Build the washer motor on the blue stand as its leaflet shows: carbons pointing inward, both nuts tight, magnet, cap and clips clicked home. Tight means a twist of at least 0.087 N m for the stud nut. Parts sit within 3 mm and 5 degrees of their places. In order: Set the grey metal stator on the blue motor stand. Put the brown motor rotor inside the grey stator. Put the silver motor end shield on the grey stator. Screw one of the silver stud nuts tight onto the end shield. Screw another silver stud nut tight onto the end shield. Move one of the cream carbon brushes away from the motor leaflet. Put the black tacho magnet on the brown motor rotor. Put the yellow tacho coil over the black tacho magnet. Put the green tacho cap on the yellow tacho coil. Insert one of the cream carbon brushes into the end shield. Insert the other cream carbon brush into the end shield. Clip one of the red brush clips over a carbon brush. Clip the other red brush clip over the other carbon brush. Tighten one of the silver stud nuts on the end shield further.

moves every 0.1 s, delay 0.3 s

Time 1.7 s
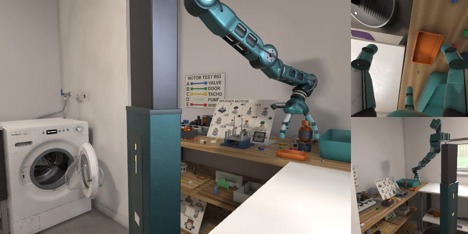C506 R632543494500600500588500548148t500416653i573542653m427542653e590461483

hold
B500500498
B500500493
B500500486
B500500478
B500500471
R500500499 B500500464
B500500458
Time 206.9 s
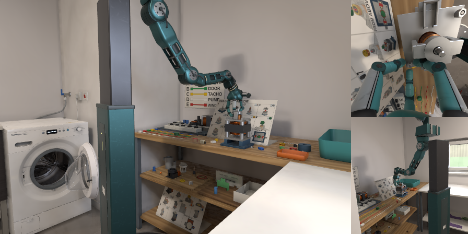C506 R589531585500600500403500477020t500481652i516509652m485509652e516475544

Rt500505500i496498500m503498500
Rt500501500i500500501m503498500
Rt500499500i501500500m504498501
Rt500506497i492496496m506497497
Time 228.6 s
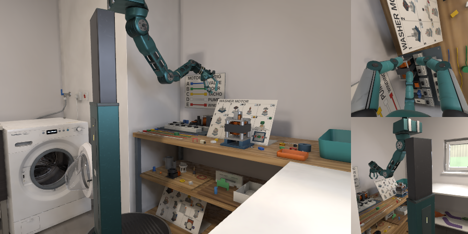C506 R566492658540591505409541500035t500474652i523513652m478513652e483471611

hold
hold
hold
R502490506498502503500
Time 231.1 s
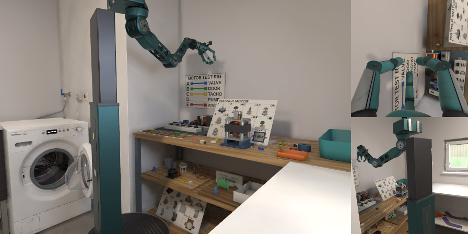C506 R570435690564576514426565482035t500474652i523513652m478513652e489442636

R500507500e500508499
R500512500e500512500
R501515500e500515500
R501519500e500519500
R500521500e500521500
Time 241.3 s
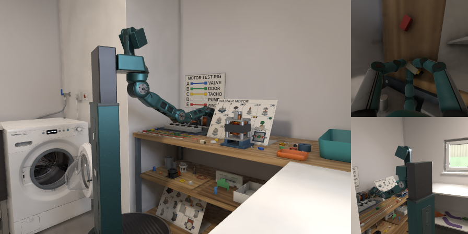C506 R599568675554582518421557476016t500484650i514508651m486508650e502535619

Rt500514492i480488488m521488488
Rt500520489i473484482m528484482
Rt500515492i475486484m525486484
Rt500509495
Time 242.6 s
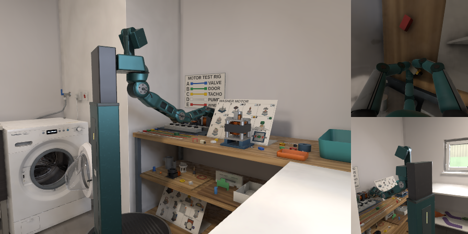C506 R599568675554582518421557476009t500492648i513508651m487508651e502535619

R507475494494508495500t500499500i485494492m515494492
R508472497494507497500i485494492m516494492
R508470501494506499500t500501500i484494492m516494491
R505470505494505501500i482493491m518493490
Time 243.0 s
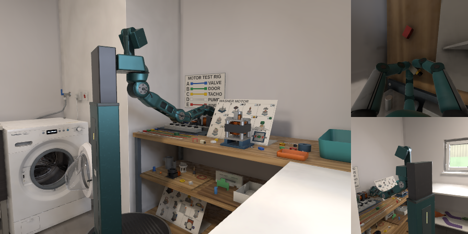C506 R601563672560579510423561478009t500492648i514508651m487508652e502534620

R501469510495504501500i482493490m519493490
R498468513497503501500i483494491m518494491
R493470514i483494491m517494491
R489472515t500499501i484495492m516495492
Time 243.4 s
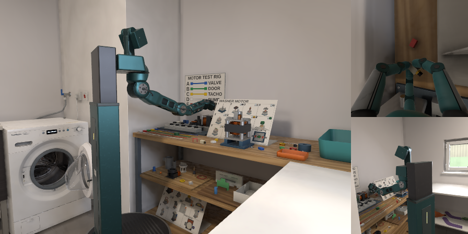C506 R604551671562579498423560480010t500492649i514508651m487508651e505522626

R484477514i485495492m516495492
R480478513501500498500t500498501i485496493m515496492
R476482512502499497500t500498501i486496493m515496493
R474483511504499497500t500497501i486496493m514497493
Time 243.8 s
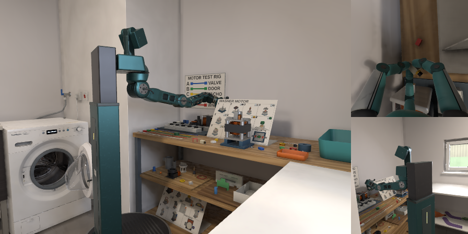C506 R602538677561579494422559480010t500492649i514508652m487508652e505510631

R473485510504498498500i487497494m514497493
R472487510504498498500i487496493m514497493
R472489510504497498500t500504498i488493494m512493494
R472490510505497499500t500505497i487492493m513492493
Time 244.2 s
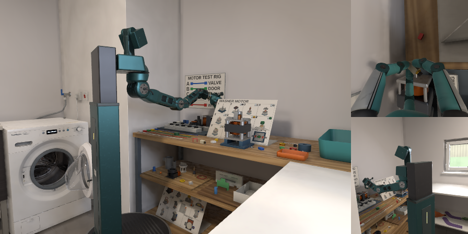C506 R592530682564577497424562482011t500490650i514508652m487508652e500517634

R474491509504497500500t500506497i486492492m514492492
R477493508504497500500t500502499
R481495507503498500500i485492492m515492492
R485496506502498501500i485492492
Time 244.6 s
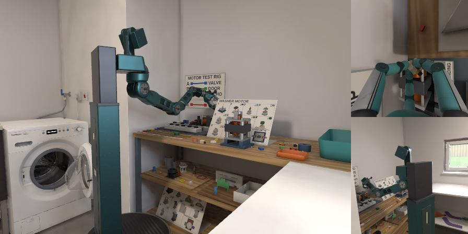C506 R581525687566575505426565483010t500491649i514508652m486508652e494525635

R490497504t500499500i486493492m514493492
Ri486493492m514493492
Rt500499501i486493493m514493493
Ri484493491m516492491
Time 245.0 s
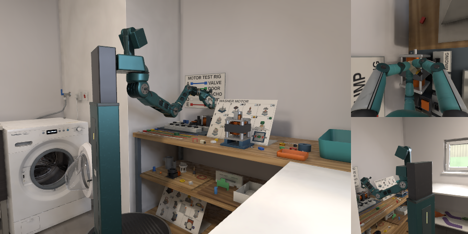C506 R572523690565575511427566483009t500493648i514508652m487508652e490528636

R500500500501500500500t500501500i484492491m516492491
Ri485493491m515493491
R500500500t500500499i485494492m515494492
Rt500499501i486494493m514494493
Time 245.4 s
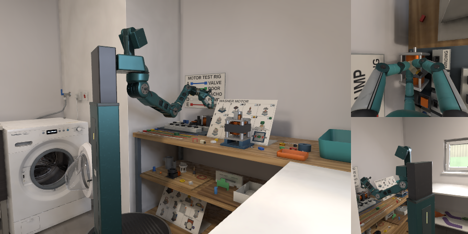C506 R571522690565575511427566483010t500492649i514508652m487508652e489528636

Ri486495493m514494493
Rt500500501i484493491m516493491
Rt500501500i484494492m516494492
Rt500499500i485495493m515495492
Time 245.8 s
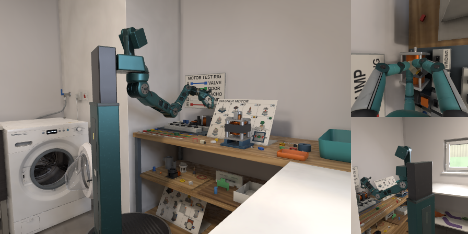C506 R571523690565575512427566483010t500492648i514508651m487508652e489529636

Ri486495493m514495493
Rt500498501i487496494m513496494
R500498500t500498501i487496494m513496494
R500494500t500499501i486495493m514495493e500494500
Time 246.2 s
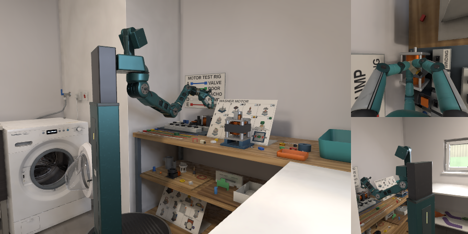C506 R571523690565575512427566483010t500492649i514508652m487508652e489529636

R500488500i486496493m514495493e500488500
R500481500t500503498i489493494m511493494e500482500
R500476500e501478501
R500474500t500502498m511494494e501477501
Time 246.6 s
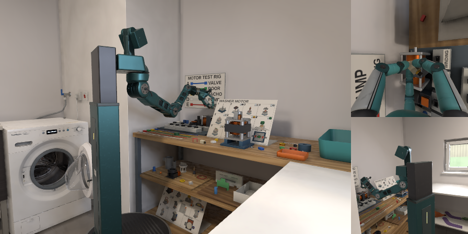C506 R571522690565575512427566483011t500490650i514508652m486508652e489528636

R500478500t500499500e500479500
R500480500t500500501i487493493m513493493e500479500
R500479500t500502499i486492492m514492492e500479500
R500480500t500503499i485492492m515492492e500480500
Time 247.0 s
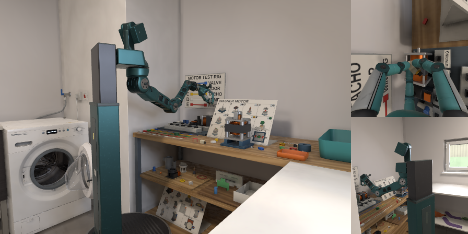C506 R571512690565575512427566483010t500492648i514508652m486508652e490519637

R500479500i486492492m514492492e500480500
R500480500e500480500
R500480500t500501499e500480499
R500479499i487493493m513493493e500479500
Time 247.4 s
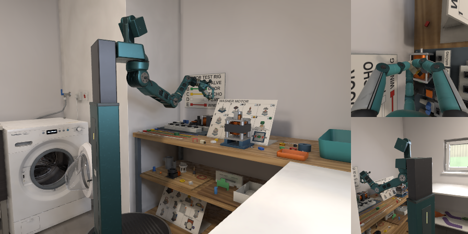C506 R571504690565575512427566483009t500493648i514508652m487508652e490511637

R500478499t500499500e500479500
R500479500i487493493m513493493e500479500
R500480500i486493492m514493492e500479500
R500479500t500501500i485492492m515492492e500479500
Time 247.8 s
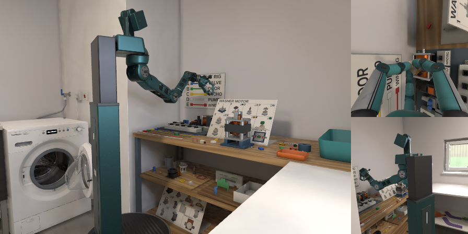C506 R571495690565575512427566483009t500493648i514508652m487508652e490502637

R500479500i485492492m515492492e500480500
R500481500i485492492m515492492e500481500
R500485500i486493492m514493492e499483499
R500491500i486493492m514493492e499488498
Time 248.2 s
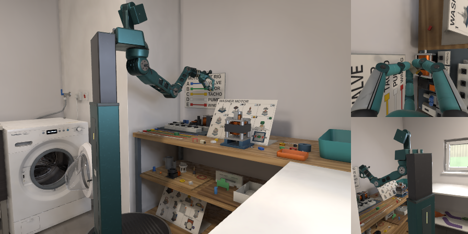C506 R571486690565575512427566483009t500493648i514508652m487508652e490493637

Rt500499500i487494493m513494493
Ri487494493m513494493
R500499500i487494493m513494493
Ri486493492m514493492
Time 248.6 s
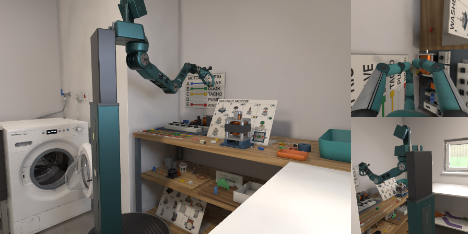C506 R571480690565575512427566483009t500493648i514508652m487508652e490486636

Rt500501500i485493492m515493492
R499503497t500502499
R497512490501501501500
R495523481502503502500
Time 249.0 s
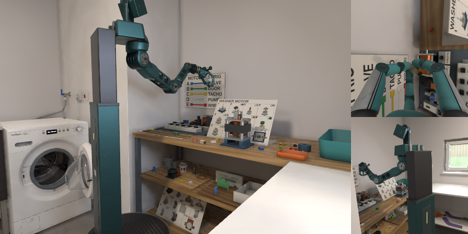C506 R571480690565575512427566483009t500492648i514508652m487508652e489486636

R492533473503504503500
R489539467504504503500t500501500
R485543463504504503500
R483544460503504502500
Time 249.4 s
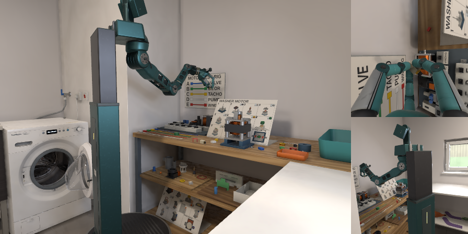C506 R570485686564576512426565485009t500493647i514508652m487508652e488491634

R482544459502504502500m514492492
R482544460501503502500t500499500i487493493m513493493
R480544460501502501500
R479543460i488493493m512493493
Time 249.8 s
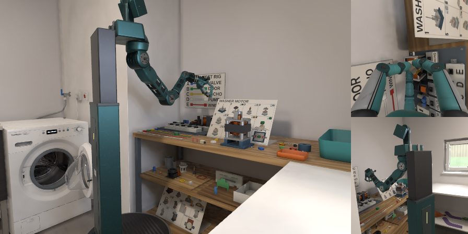C506 R564502672562577513423563493009t500494648i514508652m487508652e483509622

R477542459500500500500t500501500i486493493m514493493
R475540460499499500500i486492492m514492492
R473539459499498500500i485492492m515492492
R471536460499497500500i486493492m514493492
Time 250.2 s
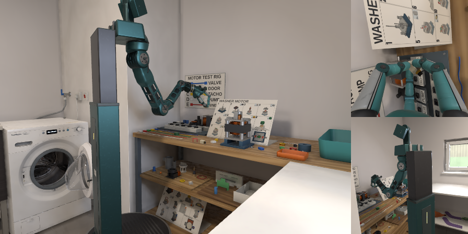C506 R556520655561578513422562497009t500493648i514508652m487508652e472524606

R470534462498496499500i487493493m513493493
R471531466498495499500t500499500i487493493m513493493
R471529471498494499500i488494493m512494493
R472527476498494500500i488494494
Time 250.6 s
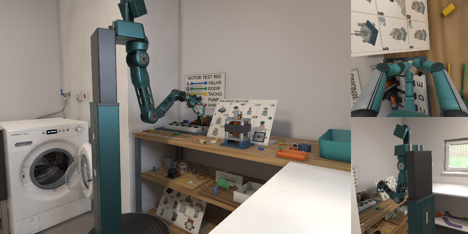C506 R545536638561578514422562494009t500493648i514508652m487508652e457533586

R474525480498493500500i487493493m513493493
R476523483498493500500t500501500i485493492m514493492
R478520486498494500500t500502499i485492491m515492491
R482516490499496500500m515492491
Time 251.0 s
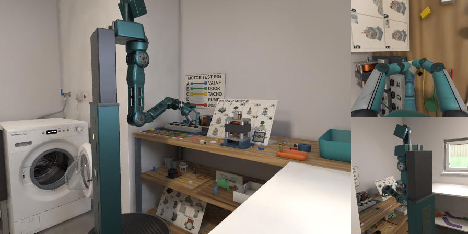C506 R533548625561577517424563486009t500493648i514508652m487508652e440535569

R490511494500497500500i485492492m515492492
R496505498i485492492m515492492
Ri485492492
Rt500501500i484492491m515492491
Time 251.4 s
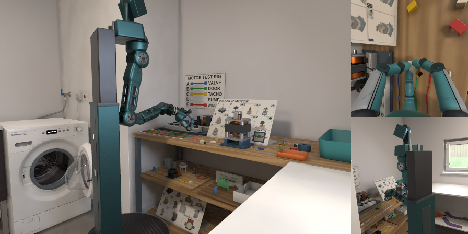C506 R524557619560578520425563478009t500493647i514508651m487508652e429533559

Ri485492491m515492491
R500500500i485493492m515493492
R503502501i485493492m515493492
R509506503499499500500t500499500i486493492m514493492
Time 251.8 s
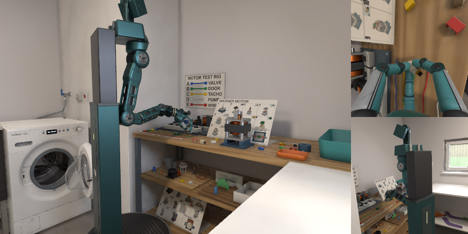C506 R523558619559578521426563477009t500494647i514508652m487508652e428532558

R514511506i486494493m514494493
R514515506i486494493m513494493
R510517505t500501500i485493492m515493492
R505514502i484493492m515493492
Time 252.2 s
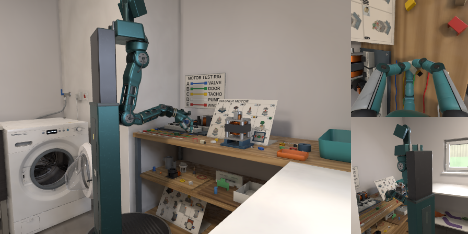C506 R525559619559578521426563477009t500494648i514508652m487508652e429533559

R501510500i484493492m516493492
R500507499i485493492m515493492
R500506500i485494492m514494492
R500504500t500499501i486494493m514494493
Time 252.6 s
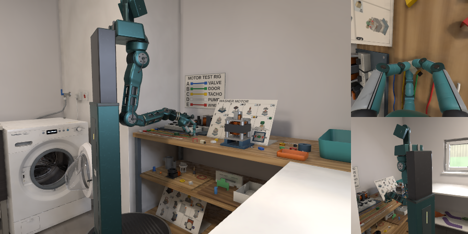C506 R529566621559578521426562476009t500493648i514508652m487508652e432534562

R500504500i487495493m513495493
Ri487495494m513495494
Rt500499500i488495494m512495494
Ri488496494m512496494
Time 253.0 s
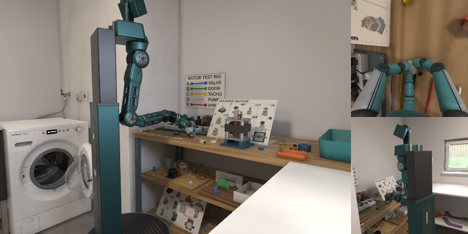C506 R529568621559578521426563476009t500493648i514508652m487508652e432534562

Ri488496494m512496494
R500502500i487495493m513495493
Rt500501500i486494493m514494493
Rt500502499i485494492m515494492
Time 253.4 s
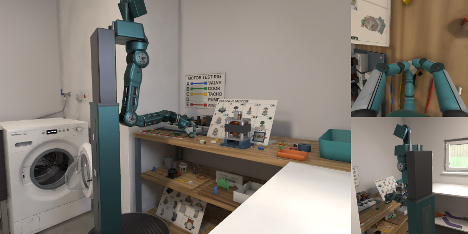C506 R529568621559578521426563476010t500492648i514508652m486508652e431534562

Ri485494492m515494492
Ri485494492m515494492
Ri485494492m515494492
Ri485494492m515494492
Rt500501500i491496496m509496496
R500501500t500501500i498499499m502499499
Rt500499500i501500500m499500500
R500501500t500498500i501501500m499501500
R500500500t500497500i502501500m498501500
Rt500496501i502501500m498501500
R500499500t500492502i505503500m495503500
Rt500490503
Rt500491503i503502500m497502500
Rt500493502
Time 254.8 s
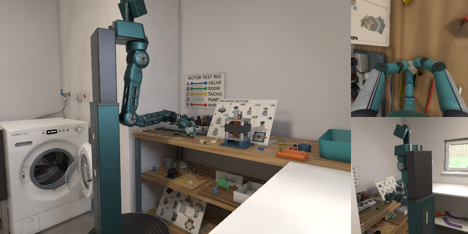C506 R529568621559578521426563476015t500490648i516509652m484509652e432534562

hold
R500497500t500497501i501501500m499501500
R500490500
R500484500
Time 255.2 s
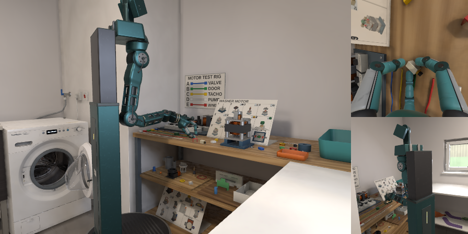C506 R529568621559578521426563476028t500479651i520512652m480512652e432534562

R500479500t500499500
R500480499
R500485499500501500500
R500490499
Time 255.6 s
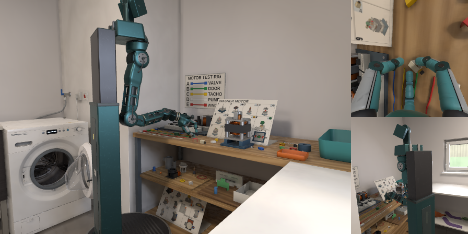C506 R529564621559578521426563476031t500476652i521512652m479512652e432534562

R501493498500502501500
R501495497500502501500
R500497496501503501500
R500497495501503500500
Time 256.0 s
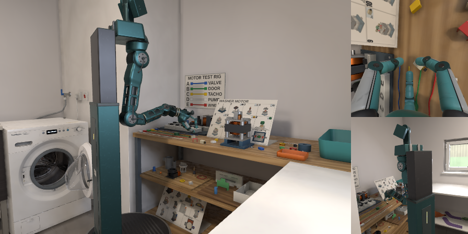C506 R529558621559578520426563477032t500476652i521512652m479512652e432534563

R500497495501503500500
R500497495500503500500
R500497494501504500500
R500497494501504501500
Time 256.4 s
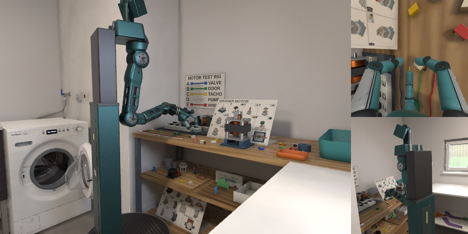C506 R529556619559578519424562480032t500476652i521512652m479512652e432534563

R501497494501504501500
R501496494501505500500
R500496493501505500500
R500496493501505500500
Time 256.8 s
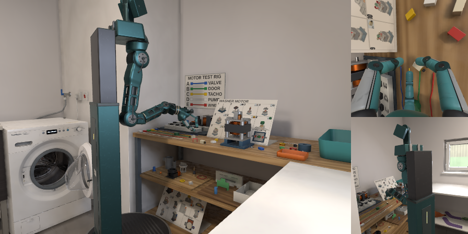C506 R529555617560579517423562485032t500476652i521512652m479512652e432534563

R500496493501504500500
R500496494501504500500
R500496494501504500500
R501496494502504500500
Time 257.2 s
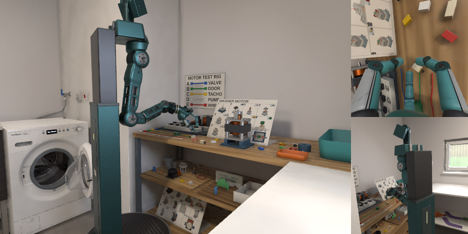C506 R529553614560579514422562491032t500476652i521512652m479512652e432534563

R500496494502505500500
R500497494501504500500
hold
hold
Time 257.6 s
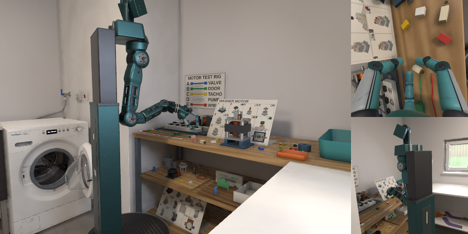C506 R530552611561578512421562497032t500476652i521512652m479512652e432534562

hold
hold
B500500497
B500500491
B500500484
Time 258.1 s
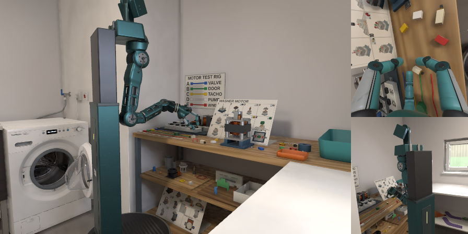C506 R530551610561578511421562500032t500476652i521512652m479512652e431534562

B500500478
B500500473
B500500468
R500500499 B500500463
